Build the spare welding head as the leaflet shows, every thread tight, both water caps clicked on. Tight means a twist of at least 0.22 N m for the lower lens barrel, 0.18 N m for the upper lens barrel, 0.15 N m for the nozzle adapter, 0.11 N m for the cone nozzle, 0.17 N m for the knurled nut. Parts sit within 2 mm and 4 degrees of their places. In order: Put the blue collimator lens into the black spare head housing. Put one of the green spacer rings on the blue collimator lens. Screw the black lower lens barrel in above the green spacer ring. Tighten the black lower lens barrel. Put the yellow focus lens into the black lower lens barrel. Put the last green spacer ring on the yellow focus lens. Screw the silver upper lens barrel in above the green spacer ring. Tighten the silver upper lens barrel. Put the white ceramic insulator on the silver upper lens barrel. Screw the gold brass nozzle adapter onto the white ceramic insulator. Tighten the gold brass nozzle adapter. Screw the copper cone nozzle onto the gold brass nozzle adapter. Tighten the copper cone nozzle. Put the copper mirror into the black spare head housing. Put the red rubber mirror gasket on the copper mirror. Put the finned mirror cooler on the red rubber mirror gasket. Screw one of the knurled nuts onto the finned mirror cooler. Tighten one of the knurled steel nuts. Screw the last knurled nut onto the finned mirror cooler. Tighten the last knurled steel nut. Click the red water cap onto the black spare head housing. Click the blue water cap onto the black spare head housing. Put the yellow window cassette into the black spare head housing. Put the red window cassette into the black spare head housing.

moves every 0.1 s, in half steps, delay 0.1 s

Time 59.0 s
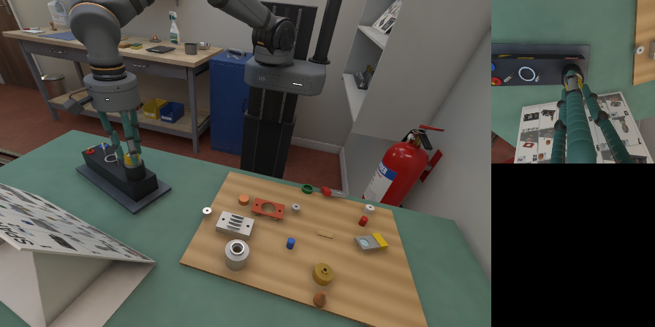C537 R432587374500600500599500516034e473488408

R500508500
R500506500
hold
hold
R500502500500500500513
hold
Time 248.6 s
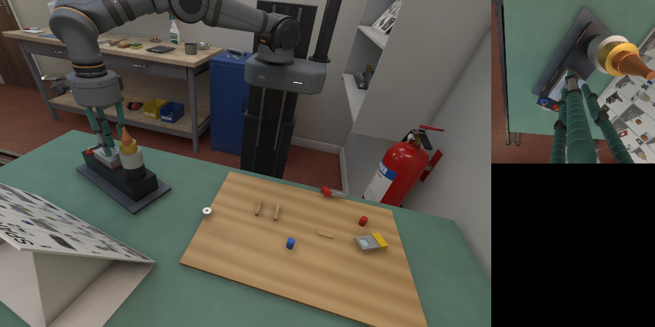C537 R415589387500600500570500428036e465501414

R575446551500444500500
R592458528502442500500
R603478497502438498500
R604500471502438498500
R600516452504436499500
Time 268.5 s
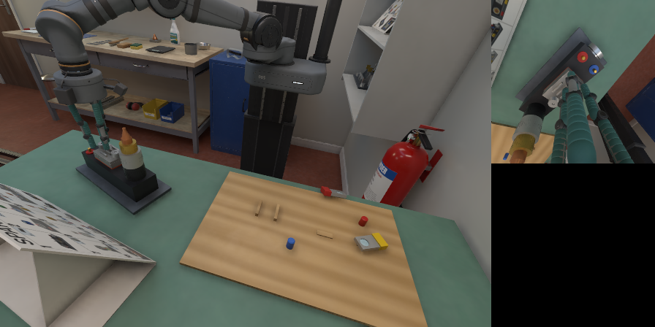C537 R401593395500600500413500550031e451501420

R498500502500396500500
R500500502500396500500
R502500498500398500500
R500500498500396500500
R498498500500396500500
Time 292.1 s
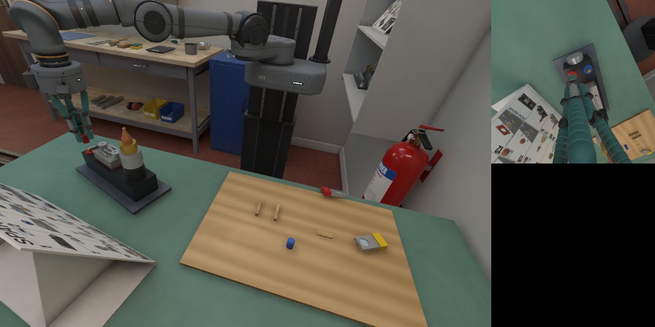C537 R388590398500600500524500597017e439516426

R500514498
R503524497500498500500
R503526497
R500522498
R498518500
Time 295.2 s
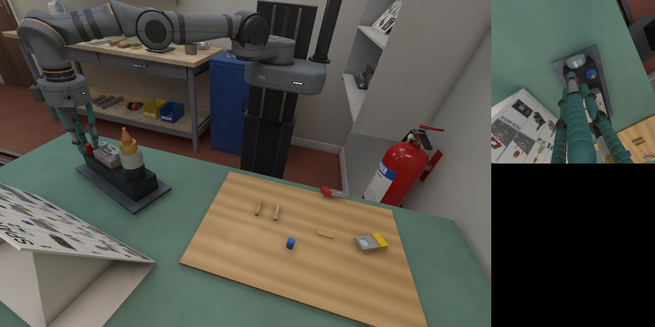C537 R388598398500600500523500597029e440520425

R512458513e517452497
R525464528e531432500
R534468534e538424506
R547468530e548422506
R572462526e569420500
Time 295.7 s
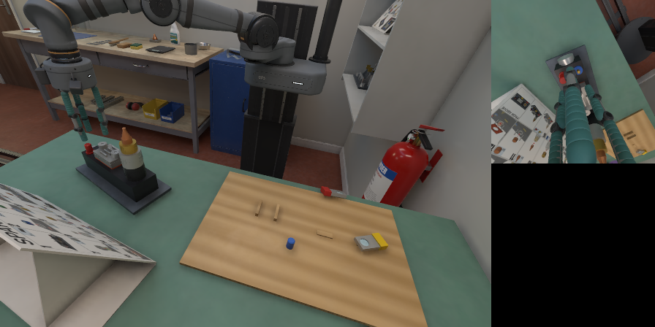C537 R393588403500600499523501597050e446506426

R595462514
R607470496
R609478480
R606486472
R606492465
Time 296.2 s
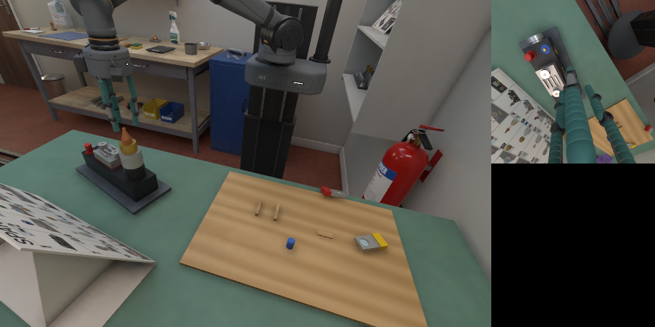C537 R419579403499600499523501597050e469487425

R605496459
R602500454
R600502452
R596504451
R597506447e567498475
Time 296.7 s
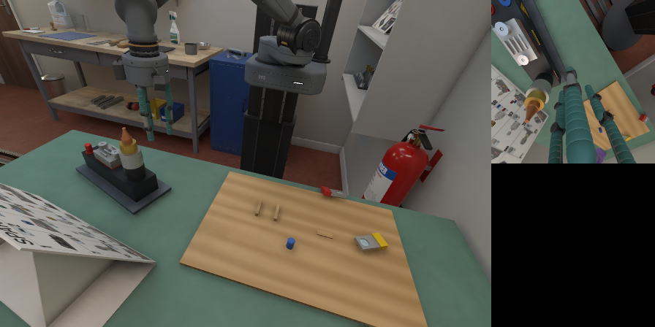C537 R447579392499600500523501597050e490479420

R595508447
R596510445
R594512444
R594512442
R592514442
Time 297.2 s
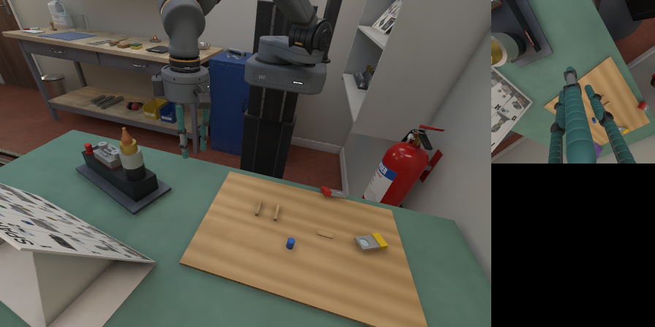C537 R472582378499600500523500597050e508478413

R593516440
R591518440
R589518439
R589520439
R589522437
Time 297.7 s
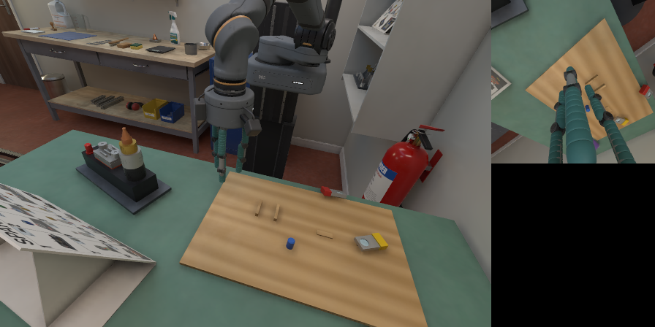C537 R497586362500600501523499597050e522481405

R589526437
R587528437e548536465
R585532438e546542465
R583534438498498500500e544544464
R580540439e541552460
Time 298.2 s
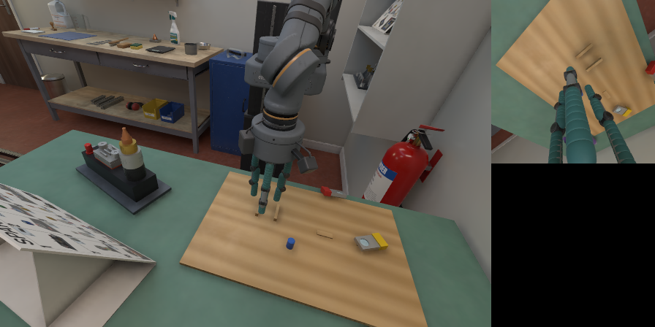C537 R521594345499600501523499597050e535490394

R574548442e538556465
R559550453
R535544471
R514532484
R503516495
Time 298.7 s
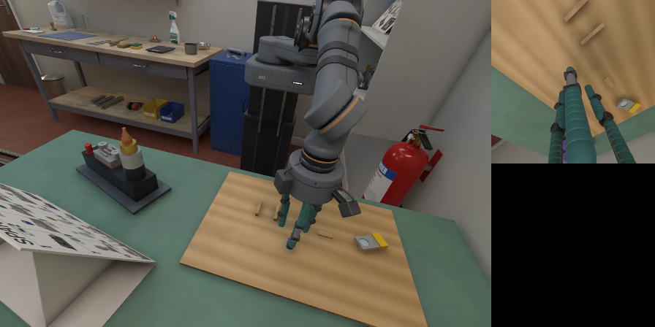C537 R536606334499600501522499597050e544504385

hold
hold
hold
R498518500500500498482
R498534500
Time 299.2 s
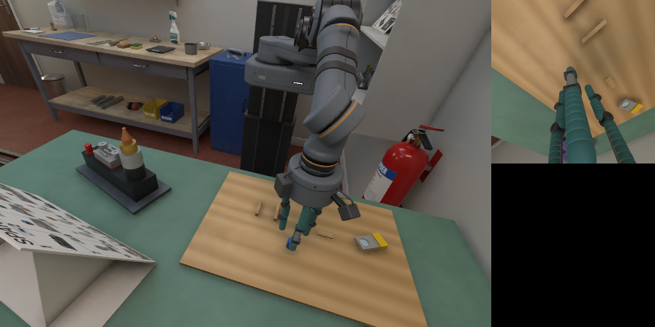C537 R537607333500600500522500597050e544505385

R498536500
R500528500
R500516500
hold
hold
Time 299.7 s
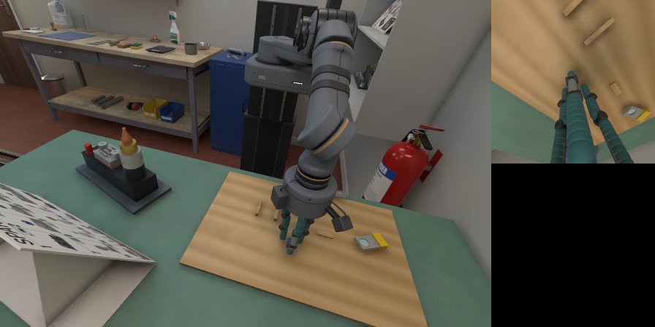C537 R537614333500600501522499597032e543511383

R500500500498500500478
hold
hold
hold
hold
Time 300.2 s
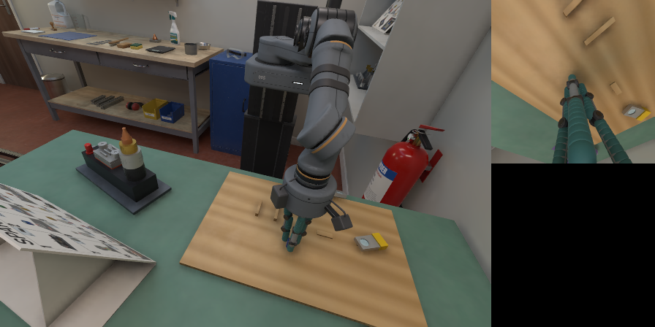C537 R537614333501600500523500597018e543510383

hold
hold
R500500500500500500504
hold
hold
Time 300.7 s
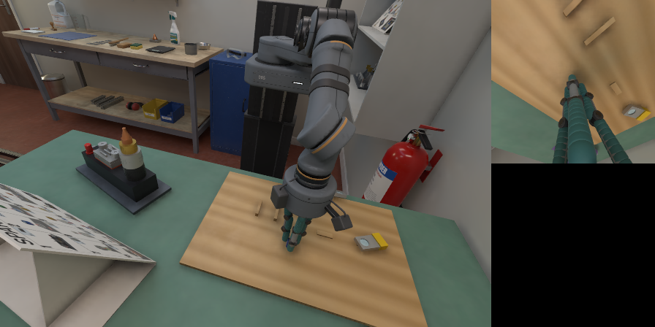C537 R537614333501600500523500597017e543510383

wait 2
R498480502
R493458505
R476446517
R454444533
R431450547502498500500
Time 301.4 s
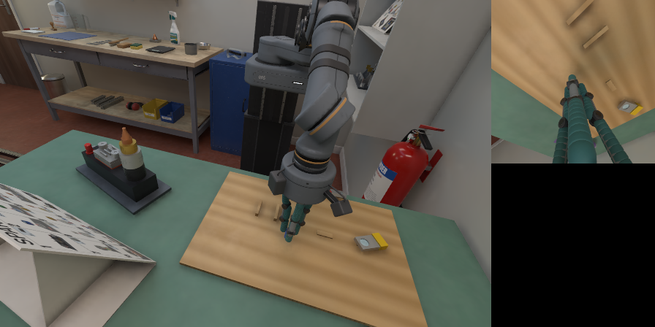C537 R533605336500600499522501597017e543504386

R419456554
R412464559
R412468559
R409472560502498500500e451472537
R407474560
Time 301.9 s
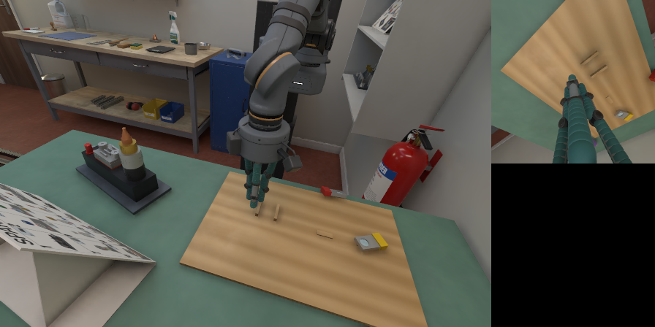C537 R511595350501600499521501598017e531490395

R407478560
R406480560
R406482560502498500500
R406482560
R408484558
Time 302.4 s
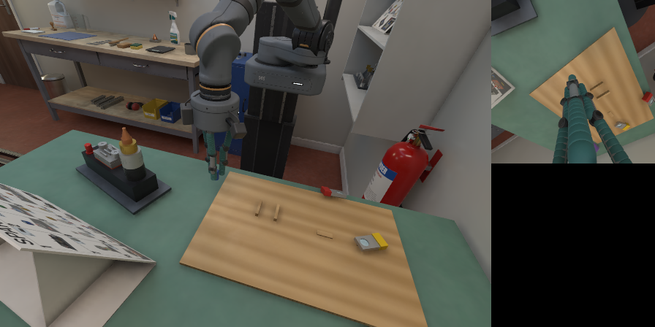C537 R485589366500600499519501598017e517483405

R406486558
R406486558502498500500
R404488557
R402490557e443506529
R404490555
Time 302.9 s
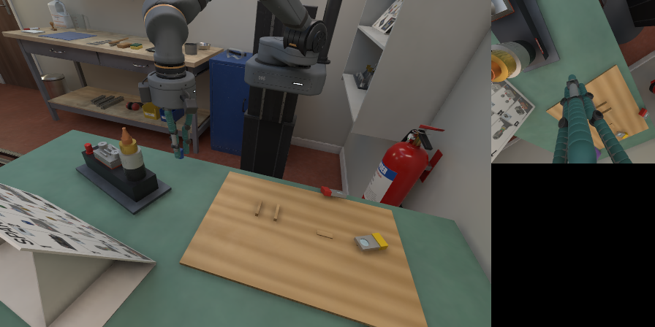C537 R460585381501600500518500598017e501481412

R404492555500498502500
R405494553
R401496552
R399496552
R400498548
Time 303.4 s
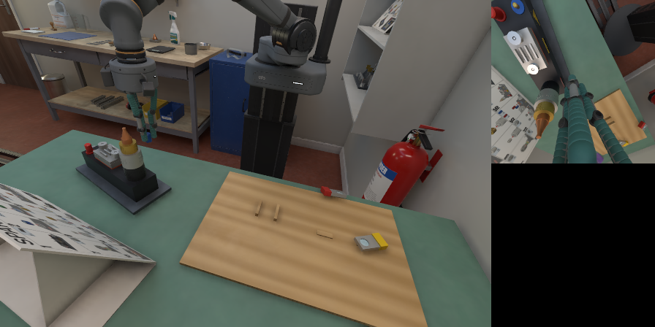C537 R433583396500600500518500598017e483484419

R400502546500498502500
R399506544
R398512538
R400520526498498500500
R409524513
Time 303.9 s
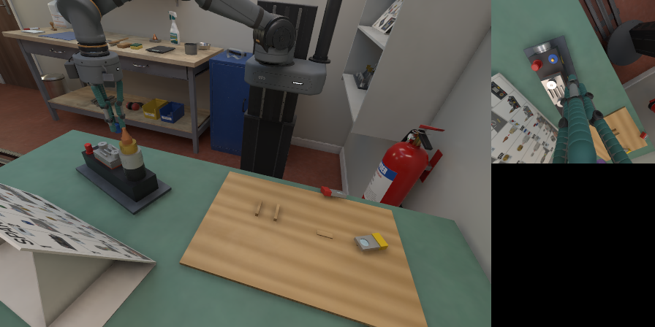C537 R406585407500600501516499599017e461492425

R435526496
R464524486
R487512485499500504500
hold
R501500496
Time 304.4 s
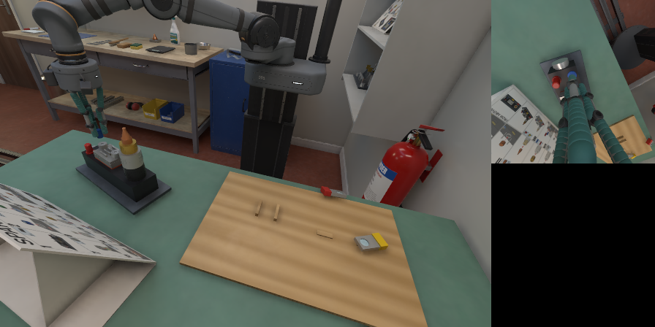C537 R394590406500600500516500599017e447503427

hold
hold
hold
R502512502
R502524502
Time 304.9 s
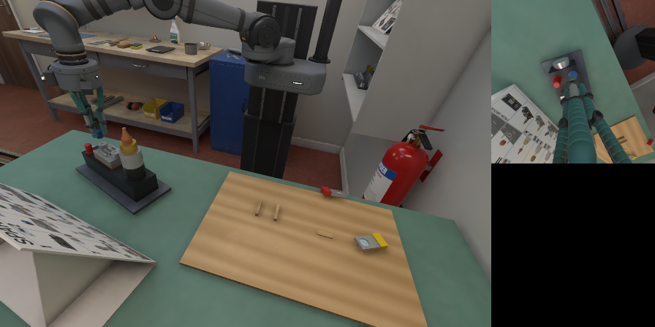C537 R394590406500600500516500599017e447503427

R500528502
R498522500
R498516500
R500514500e500516498
R500514500
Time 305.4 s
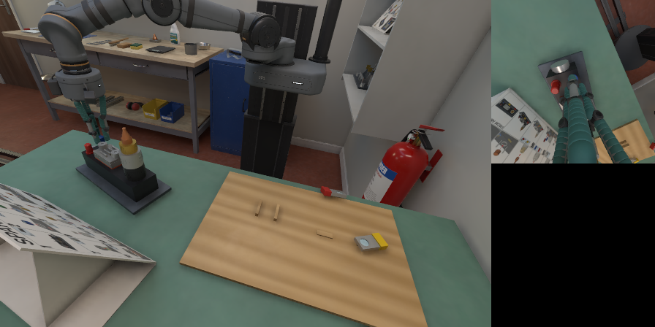C537 R394596406500600500516500599017e446506427

R500512500
hold
hold
R500508500
R500512500
R500514500
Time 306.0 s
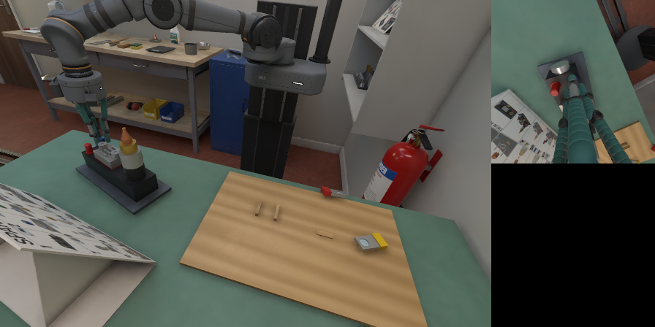C537 R394598406500600500516500599017e447508427

R500516500
hold
hold
R500510500
R500504500
R500498500
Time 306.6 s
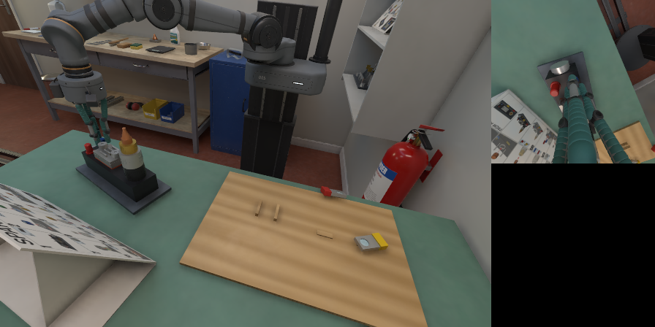C537 R394598406500600500516500599017e447508427

R500494502
hold
hold
R500496500
R500498500500500500512
hold
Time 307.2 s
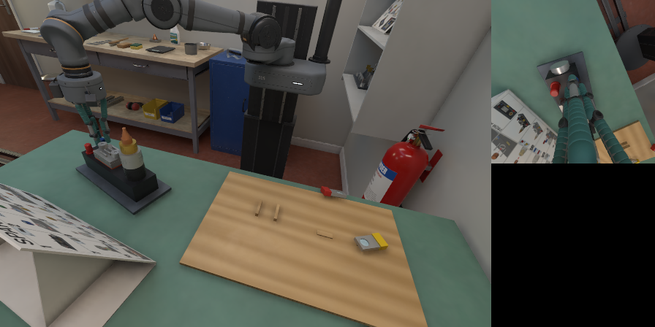C537 R394598406500600500516500599017e447508427

hold
R500502500
hold
hold
hold
hold
